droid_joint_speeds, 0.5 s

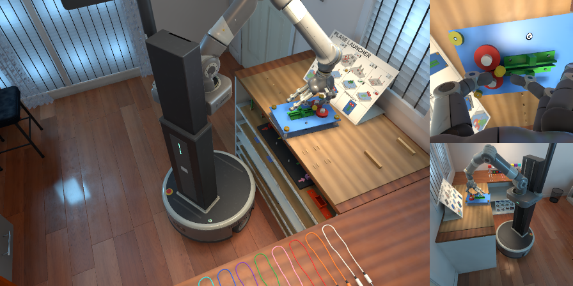R joints 15 45 -51 106 27 61 122, 365 -426 901, -1 2 -100, -69 73 2, 33, tips 0 -29 158, 30 125 157, 0 27 160, -30 125 157. Torso joints 757. Base. Camera -793 -794 1955, 49 44 -76, 62 -78 -5

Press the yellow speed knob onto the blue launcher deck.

[0.02, 0.09, 0.03, 0.00, 0.12, -0.05, 0.08, 0.78, 0.000, 0.000, 0.000, 0.000, 0.000, 0.000, 0.000, 0.000, 0.000, 0.000, 0.000, 0.000, 0.000, 0.000, 0.000, 0.000]
